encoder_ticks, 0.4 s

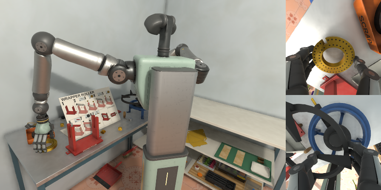R joints 112 12 -129 91 -46 24 -107, 560 -25 163, -2 16 -99, 14 -98 -16, 73, tips 0 -45 145, 23 41 147, 0 46 147, -23 42 147. L joints 12 117 -85 107 -16 9 -103, 126 651 44, -1 0 -100, 98 -21 -1, 105, tips 0 62 146, 23 -57 147, 0 -61 147, -23 -55 148. Torso joints 796. Base. Camera -759 310 655, 92 -23 -33, -23 -97 6
3321,2182,586,3078,1522,2317,836,73,0,-45,145,23,41,147,0,46,147,-23,42,147,2185,3376,1076,3271,1860,2153,880,105,0,62,146,23,-57,147,0,-61,147,-23,-55,148,796,0,0,2048

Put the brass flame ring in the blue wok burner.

3321,2195,589,3084,1530,2318,833,58,0,-12,138,23,20,144,0,23,144,-23,20,144,2218,3553,1147,3389,1775,2225,1032,90,0,26,145,23,-38,148,0,-38,148,-23,-39,148,797,0,0,2048
